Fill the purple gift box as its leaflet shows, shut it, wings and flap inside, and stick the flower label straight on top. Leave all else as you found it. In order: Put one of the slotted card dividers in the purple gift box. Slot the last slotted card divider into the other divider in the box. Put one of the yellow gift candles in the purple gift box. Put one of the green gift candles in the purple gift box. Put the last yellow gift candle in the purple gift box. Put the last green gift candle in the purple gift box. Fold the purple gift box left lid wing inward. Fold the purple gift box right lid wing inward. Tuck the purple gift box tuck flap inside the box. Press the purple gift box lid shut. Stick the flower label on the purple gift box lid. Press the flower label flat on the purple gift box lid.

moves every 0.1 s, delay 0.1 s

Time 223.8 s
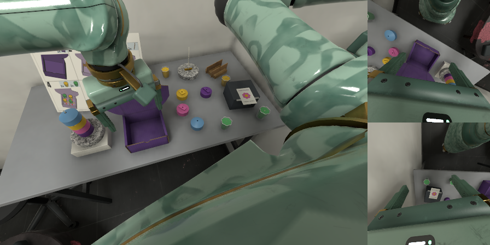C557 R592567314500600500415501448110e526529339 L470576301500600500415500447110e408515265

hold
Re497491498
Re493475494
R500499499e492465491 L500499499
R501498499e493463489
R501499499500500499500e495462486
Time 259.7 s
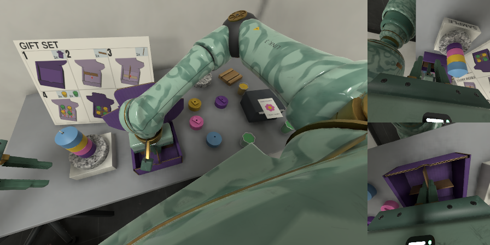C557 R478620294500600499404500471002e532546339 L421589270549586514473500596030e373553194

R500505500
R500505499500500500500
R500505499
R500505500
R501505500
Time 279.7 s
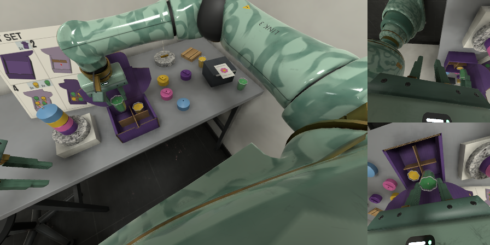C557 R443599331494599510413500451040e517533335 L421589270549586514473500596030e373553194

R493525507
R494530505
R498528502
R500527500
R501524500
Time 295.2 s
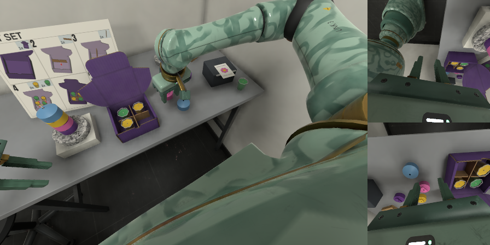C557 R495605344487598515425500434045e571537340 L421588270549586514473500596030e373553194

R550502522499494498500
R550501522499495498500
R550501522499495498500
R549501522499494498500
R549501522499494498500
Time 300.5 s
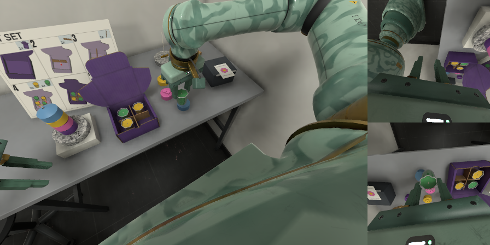C557 R492593332494599510420501440040e566533341 L421589270549586514473500596030e373553194

R447509491500506502500
R446511494500507502500
R447512496500507501500
R451511496500506501500
R470506498
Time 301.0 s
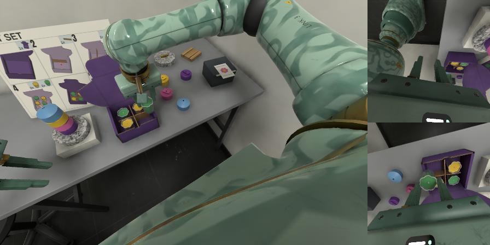C557 R464599328495599510413501450040e536535341 L421589270549586514473500596030e373553194

R490502500
hold
R501499500
R500499500
hold
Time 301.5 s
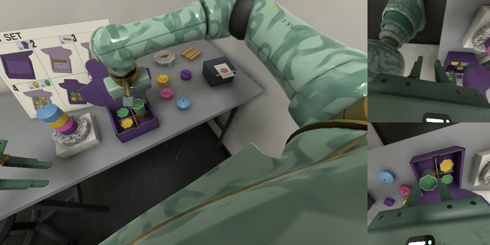C557 R461599328494599510413500451040e533535340 L421589270549586514473500596030e373553194

hold
hold
hold
R500516500
R500533500
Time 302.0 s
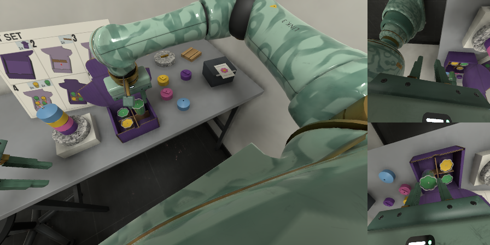C557 R461602328494599510413500451040e533537341 L421589270549586514473500596030e373553195

R500538500
R501534500
R501526500
R500517499
R500509499
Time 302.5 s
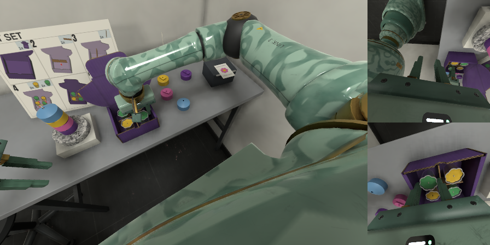C557 R461619328494599510413500451040e533547339 L421588270549586514473500596030e373553194

hold
hold
R500499500
hold
hold
hold
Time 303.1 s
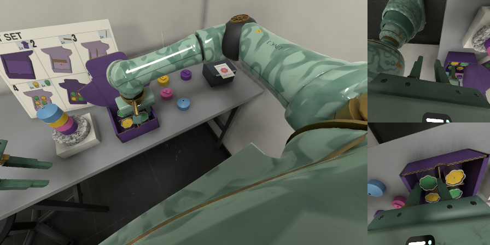C557 R461619328494599510413500451040e532548339 L421589270549586514473500596030e373553194

R501499499500500500510 L498497523500497500500
R501500499500500500505 L495494546500495500500
R501499501 L495494555500494500500
R501496501 L495494556500493501500
R501489499 L495493555500493501500
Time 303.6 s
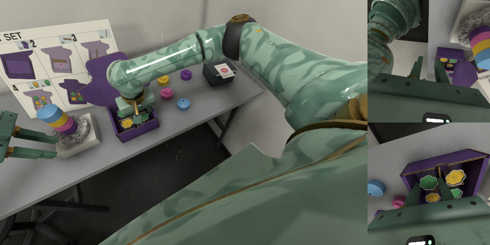C557 R461617328494599510413500451045e533547339 L418586294547586518464501593030e374555214

R500480499 L494492555501493500500
R501468501501497501500 L494493555501493500500
R504460504501493502500 L494494555501494501500
R507467508501488503500 L495494555501494501500
R509479511501484503500 L496494552501493501500
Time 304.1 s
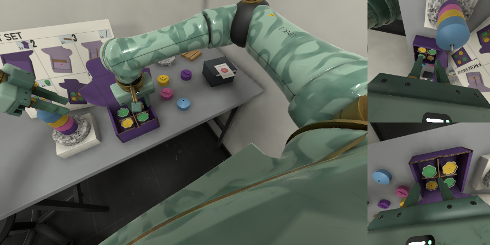C557 R462602330490599511419498442045e538539341 L415583321545586522455501589030e383553240

R509487511501483504500 L498496532
R509488511501482504500 L499498510501498501500
R509488510501482504500
R509489510501482504500
R510489512502483504500
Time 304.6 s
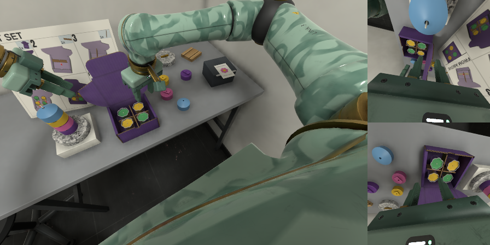C557 R467595337477597507446493416045e551540342 L414582329544587524451500587030e387551246

R510489511502483504500
R510489510501482504500
R509489510501482504500
R509489511501483505500
R510489510501482505500
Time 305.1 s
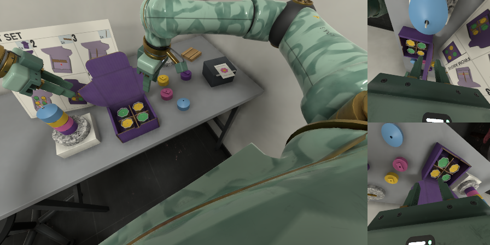C557 R472590343467594501474492404045e562542341 L414582329544587525451500587030e387551246

R510488510502482504500
R509489510502483504500
R507490511501483504500
R504491512501482504500
R501493514501482505500
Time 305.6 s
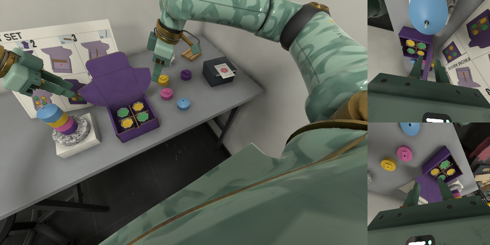C557 R476584349460591491508493401045e568543340 L414582329544587524451500587030e387551246

R498495514501482505500
R493497515502482504500
R490498516502482504500
R489499517502482504500
R489499516501484504500
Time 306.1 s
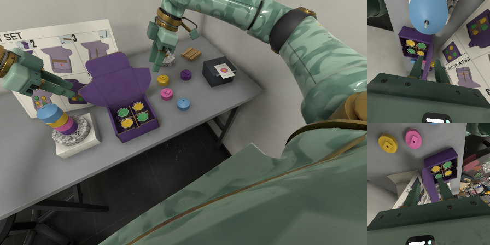C557 R471582359457587477544498410045e561545341 L414582329544587524451500587030e387551246

R493499509501490503500
hold
hold
R501499500
hold
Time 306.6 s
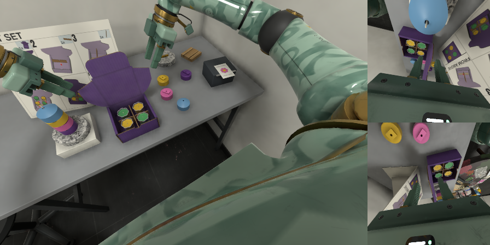C557 R470582361456587475549500413045e557546342 L414582329544587525451500587030e387551246

L500500500
hold
hold
R493510495500500500485 L505510507
R487521490 L510520513500501500500
R487523491 L511522512
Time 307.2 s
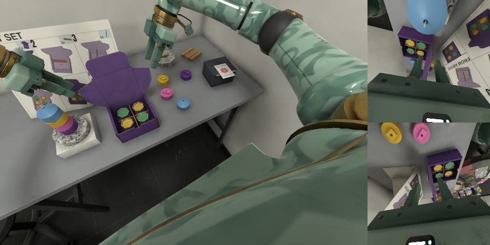C557 R468585360457587475549500413030e555548341 L416586332544587524451500587030e390553249

R491517494 L509517507
R496509496 L506509502
R499503498 L502502500
hold
hold
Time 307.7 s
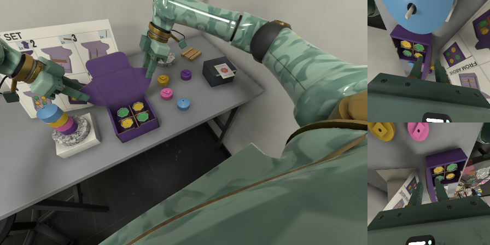C557 R465592357456587475549500413030e554551341 L419592334544587524452500588030e392555250

hold
hold
R500499499500501500469 L500499499500500500470
hold
hold
hold
